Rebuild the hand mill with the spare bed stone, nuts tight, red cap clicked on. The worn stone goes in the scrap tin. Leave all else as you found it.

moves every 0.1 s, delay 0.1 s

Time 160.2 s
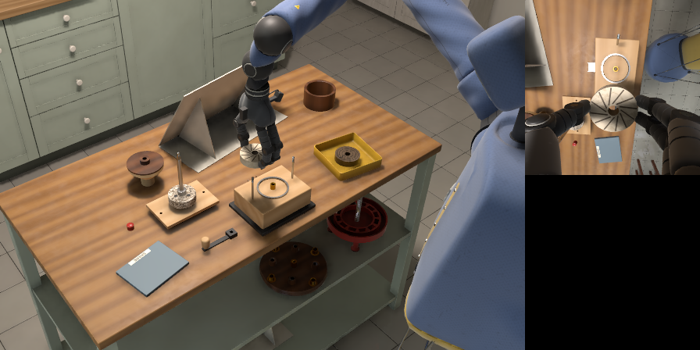C540 R498757583499600500563501422071t500454676i515546678m485548678e584642650

R520550515e502531520
R511547506e494529513
R505535502e492524507
R503519499e495514504
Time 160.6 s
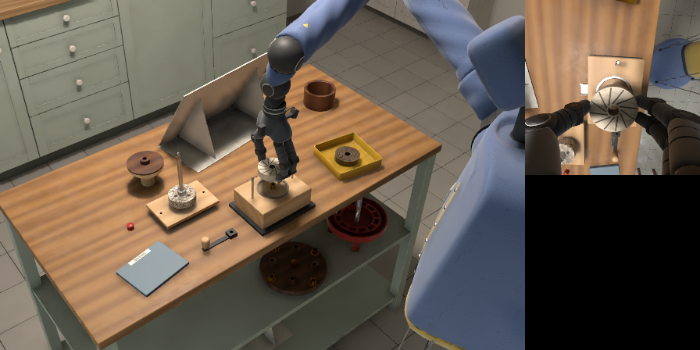C540 R510779592500600500563500422071t500454676i515546678m485548678e587653658

R502506499
hold
R501499499
hold
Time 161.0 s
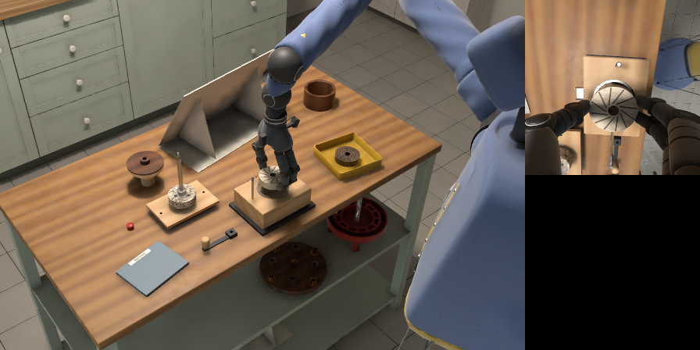C540 R511784593500600501563500422071t500454676i515546678m485548678e585656659

R500499498
hold
hold
hold
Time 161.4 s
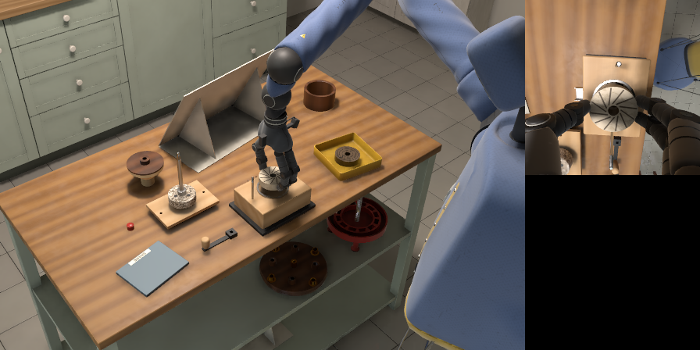C540 R511785593500600500563500422071t500454676i515546678m485548678e585656659

hold
R500500498
R501501498
R501503498
R500503498
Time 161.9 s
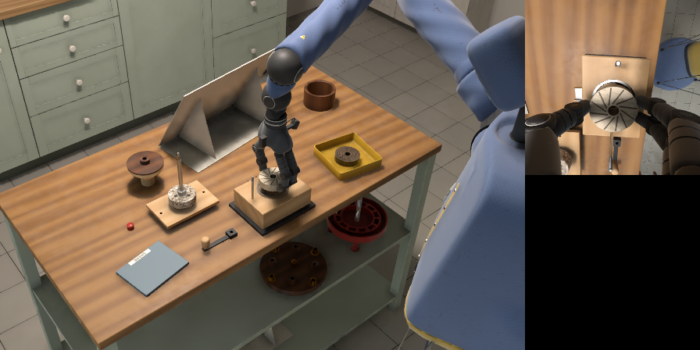C540 R511786592500600500563500422071t500454676i515546678m485548678e585657659

R500503498
R501503499
R501504499
R501503499
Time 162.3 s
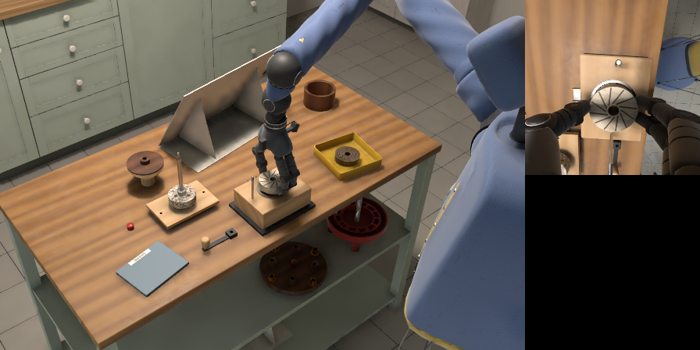C540 R511788592500600500563500422071t500454676i515546678m485548678e584658659

R500503498
R500504498
R500504499
R501502499
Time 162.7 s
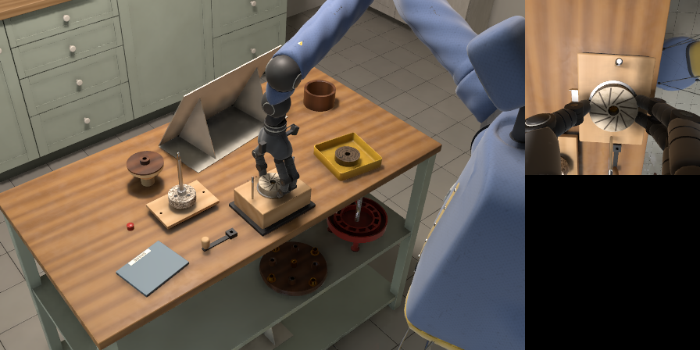C540 R511791592500600500563500422071t500454676i515546678m485548678e583660660

R501498499
hold
hold
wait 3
Rt500519497i500486498m500485498
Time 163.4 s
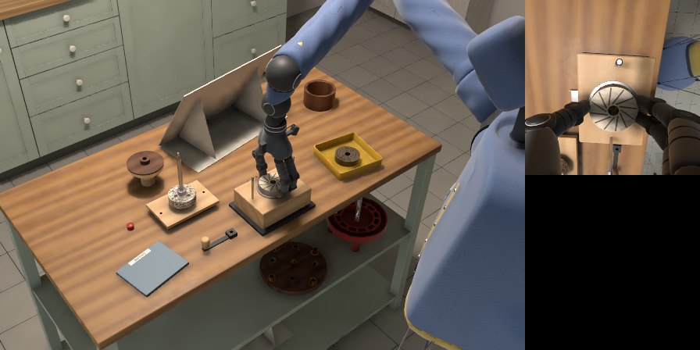C540 R511791592500600500563500422071t500453676i515546678m485548678e583660660

Rt500505500i500496500m500495500
R500497498t500499500i500501500m500501500
Rt500498500i500502500m500502500
R500497499t500497500i500503500m500503500
R501495499t500500499i500501500m500501500
R500486498t500494500i500506500m500506500
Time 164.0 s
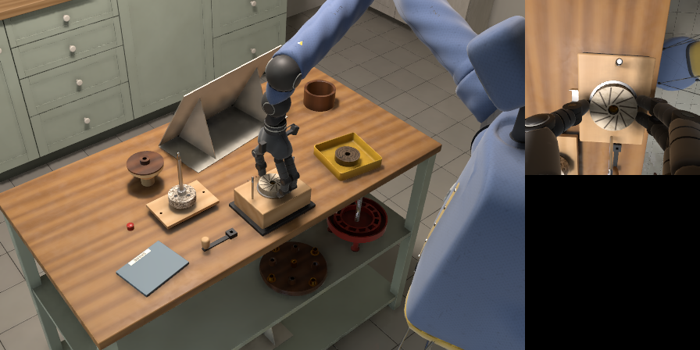C540 R511790592500600500563500422077t500450677i515549678m485551678e583660660

R497478495499501500500t500493500i500507500
R486478486498501502500m500504500
R473484478497500504500e490497493
R459491474495499507500i500501500e484505492
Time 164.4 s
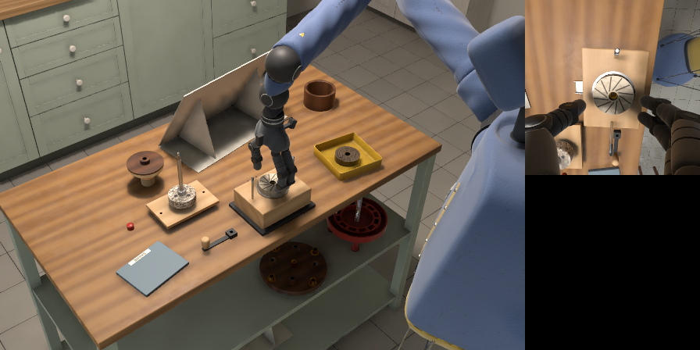C540 R506782589498600498562500422089t500444676i515555678m485555678e584657659

R449498476493500509500e484514496
R444503483492500510500e487522502
R442507492491500511500e490528506
R442509502491500512500e496531511
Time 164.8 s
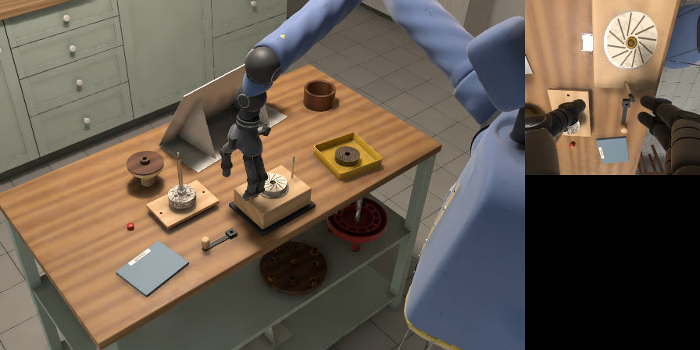C540 R484782580486598488563500422090t500443676i515555678m485555678e576661656

R444510511491500512500e499533513
R448511519492500511500e501532513
R453511523494500510500e501529511
R465508522496500507500e501523508
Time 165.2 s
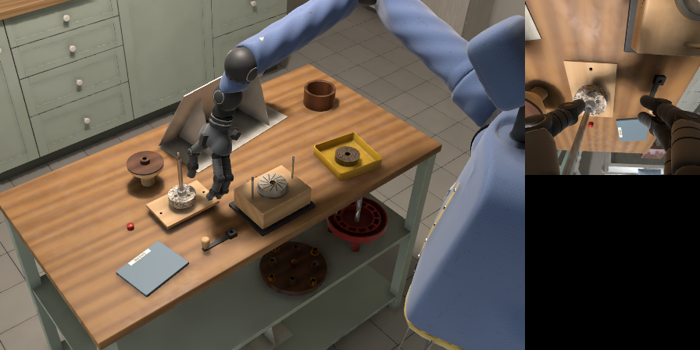C540 R459787586472593477563499422090t500443676i515555678m485555678e573672659

R478504517497500505500e502516506
R490502509
R497500503500501502500
hold
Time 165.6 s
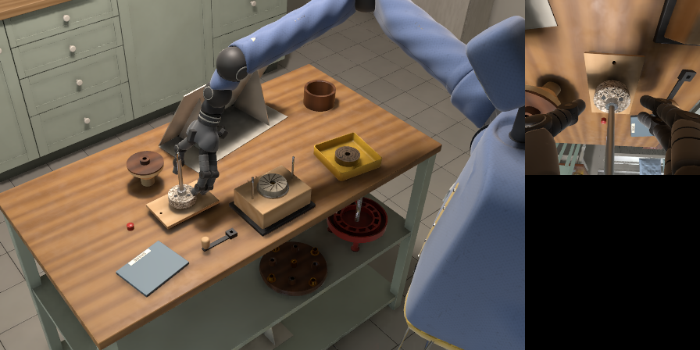C540 R451789592468591473563499422090t500443676i515555678m485555678e573678661

hold
R498507497
R494515495
R492520493
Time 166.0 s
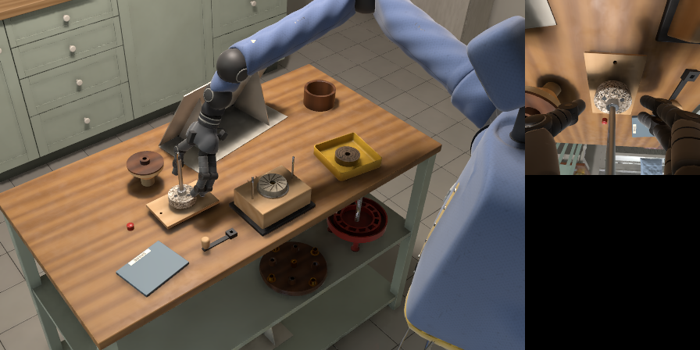C540 R450791591467591473563500422090t500443676i515555678m485555678e573679661

R493520493t500504500i500496500m500495500
R495515494i500497500m500497500
R497510495t500512500i500491500m500491500
R499504497t500503500i500498500m500498500
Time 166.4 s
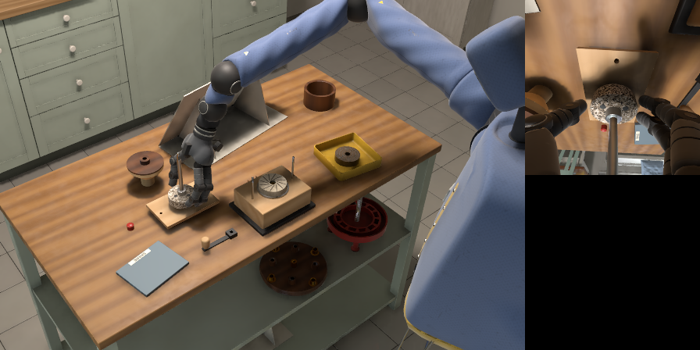C540 R447799589467591473563500422083t500447676i515553678m485552678e569685659

Rt500511499i500491499m500490499
Rt500497500i500501500m500501500
Rt500499500i500499500m500501500
Rt500509499i500494500m500493500
Rt500520497i500485499m500485499
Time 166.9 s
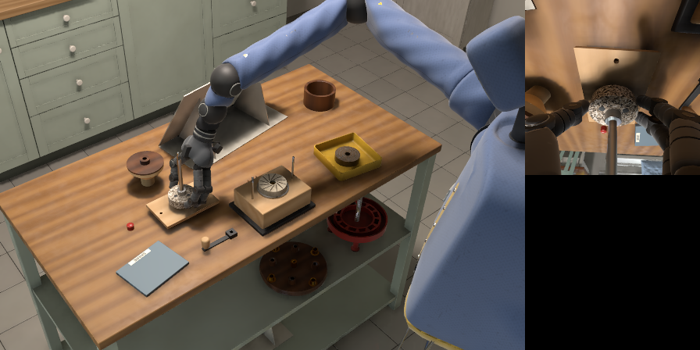C540 R447800589467591473563500422076t500450676i515549678m485549678e568686659

Rt500527494i500479497m500479497
Rt500525495
R500499498t500526494i500479496m500479496
hold
Ri500479497m500479497
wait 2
R500490499
R501481499e502490499
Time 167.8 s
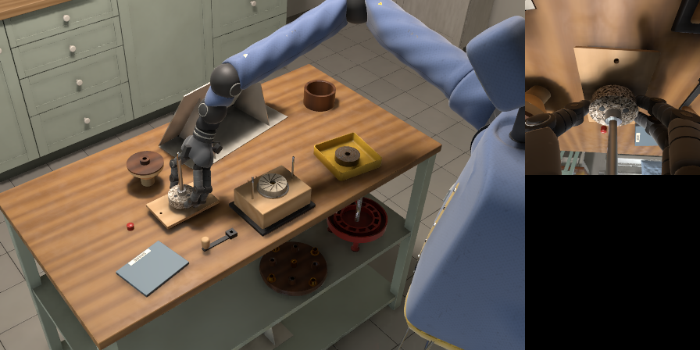C540 R447800589467591473563500422070t500454676i515546678m485547678e568686659

R504472502
R510467507
R523466517
R537468524e540484521
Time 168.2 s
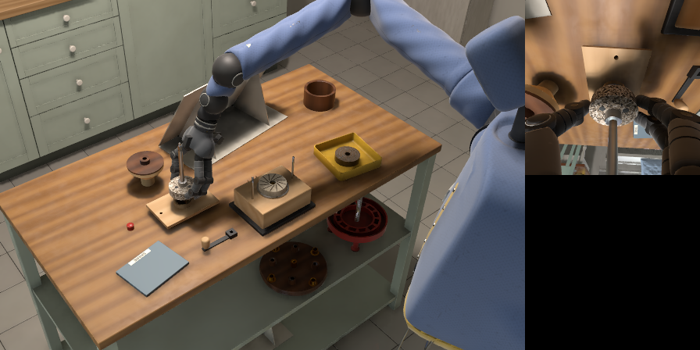C540 R448791591467591474563500422070t500454676i515546678m485547678e572680660

R548472526e549486525
R554475522e552490525
R558478514e553493523
R560481506e553495520
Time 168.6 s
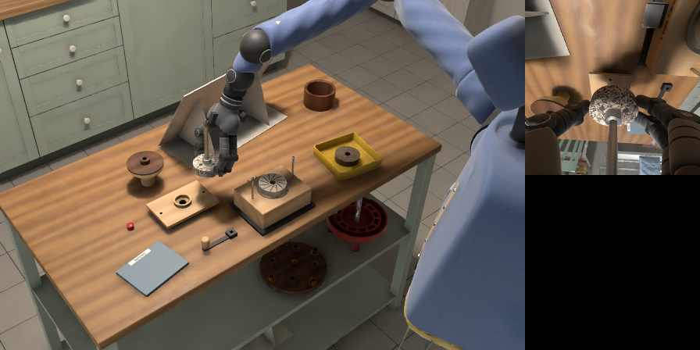C540 R468779601466590474562501422070t500454676i515546678m485547678e592673670

R562486497500500499500e550497517
R562489489e547500515
R558494481e539502512
R552501477e530505509
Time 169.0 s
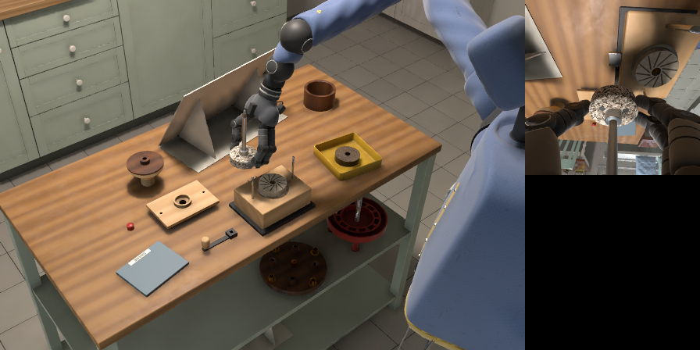C540 R494773601466590474562501421070t500454676i515546678m485547678e615671677

R537507479e518506506
R522512484e507508504
R509509491e501507502
R503504496e502505502
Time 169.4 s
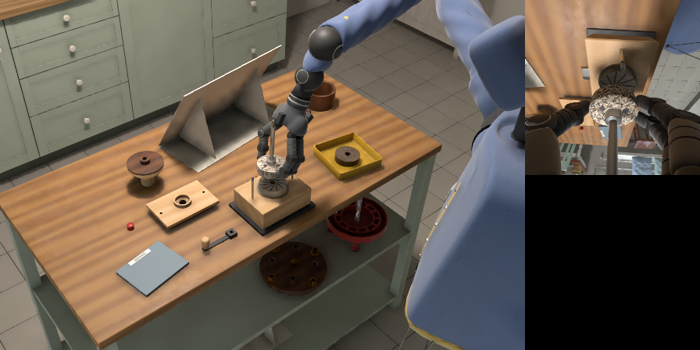C540 R511777593466591474562501422070t500454676i515546678m485547678e623673680

R501500499e503504502
R501499499e502503501
Re503502501
R501498498
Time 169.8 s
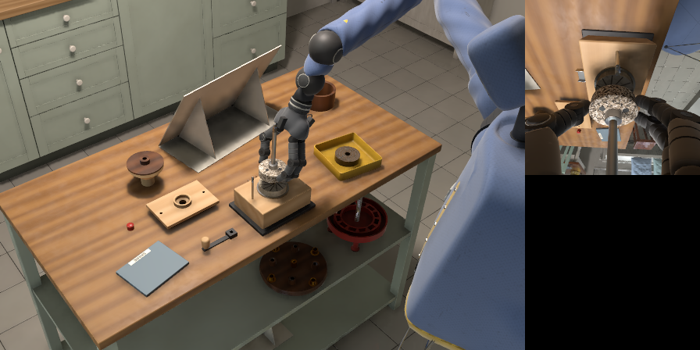C540 R511779593467591474562500422070t500454676i515546678m485547678e623674680

hold
hold
hold
R501499499
R501500499
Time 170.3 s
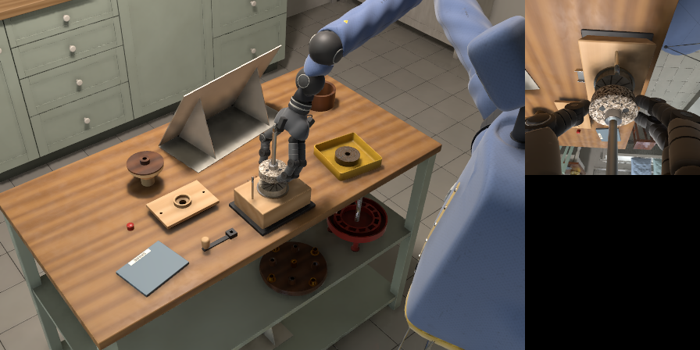C540 R511779593467591474562500422070t500454676i515546678m485547678e623674680

R501501499
R501502498500501500500
R501503498
R501504498
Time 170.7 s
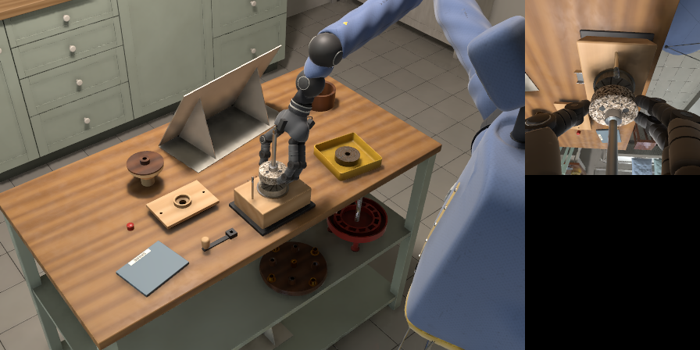C540 R511780593467591474562500421070t500454676i515546678m485547678e622675680

R501503499
R501503499
R501503499
R500503499
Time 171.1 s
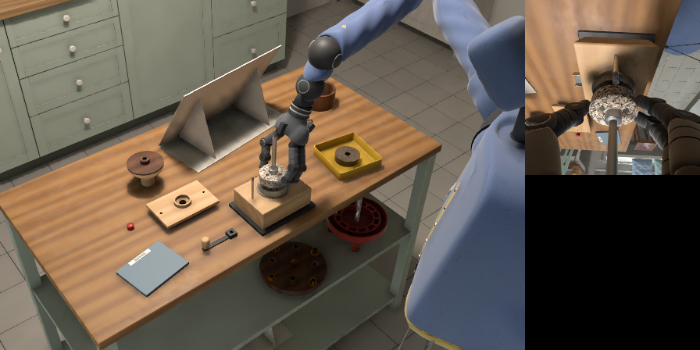C540 R511783593467591474562500421070t500454676i515546678m485547678e622676681

R500503499
R501503498
R501503498
R501503499
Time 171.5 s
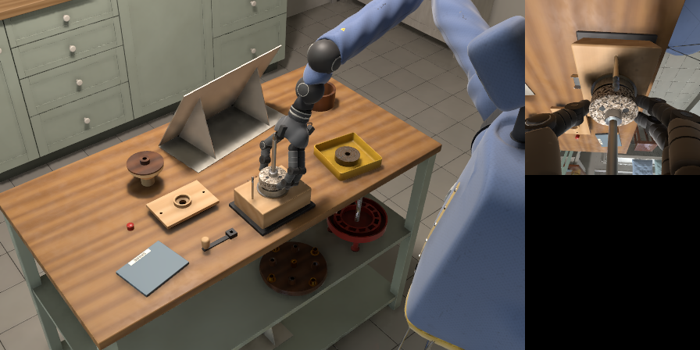C540 R511786593467591474562500421070t500454676i515546678m485547678e621678681

R500503499e501502501
hold
R501497499
hold
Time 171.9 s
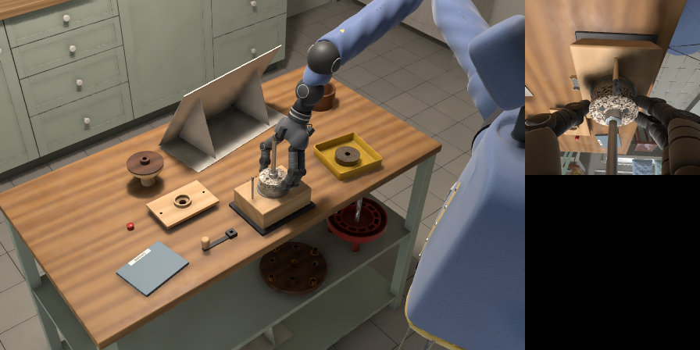C540 R511786593467591474562500421070t500454676i515546678m485547678e621678681

R500498498
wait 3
Rt500515498i500488499m500488499
Rt500501500i500499500m500499500
Rt500499500i500501500m500501500
R501497499t500498500i500503500m500503500
